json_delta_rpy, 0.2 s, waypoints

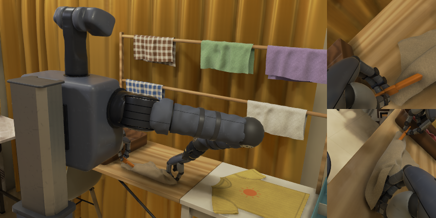R 402 -199 14, 0 0 -100, 8 100 0, 0, tips 16 45 122, 23 57 124, 6 54 124, -10 43 56, -22 42 51. L 426 81 40, 0 0 -100, -98 20 0, 1, tips 15 -40 124, 23 -56 125, 6 -55 124, -10 -43 56, -22 -42 51. Base. Camera -715 -689 680, 86 43 -28, 46 -89 4

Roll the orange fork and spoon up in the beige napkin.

{"right": {"position": {"x": 0.1, "y": -11.2, "z": 0.0}, "rotation": {"roll": -0.1, "pitch": -0.1, "yaw": 0.7}, "thumb": {"thumb_x": 1.1, "thumb_y": 8.9, "thumb_z": -3.4}, "index": {"index_x": -1.1, "index_y": -6.1, "index_z": -2.2}, "middle": {"middle_x": -0.3, "middle_y": -4.7, "middle_z": -2.2}, "ring": {"ring_x": -0.1, "ring_y": 0.3, "ring_z": -0.1}, "little": {"little_x": 0.8, "little_y": -1.0, "little_z": 1.3}}, "left": {"position": {"x": 0.9, "y": 2.7, "z": -2.0}, "rotation": {"roll": 0.0, "pitch": 0.0, "yaw": 0.2}, "grip": 0.00, "thumb": {"thumb_x": 1.2, "thumb_y": -11.4, "thumb_z": -4.0}, "index": {"index_x": -0.4, "index_y": 5.5, "index_z": -1.7}, "middle": {"middle_x": -0.8, "middle_y": 4.2, "middle_z": -2.0}, "ring": {"ring_x": -0.1, "ring_y": 0.8, "ring_z": 1.1}, "little": {"little_x": 0.3, "little_y": 0.0, "little_z": -0.1}}}
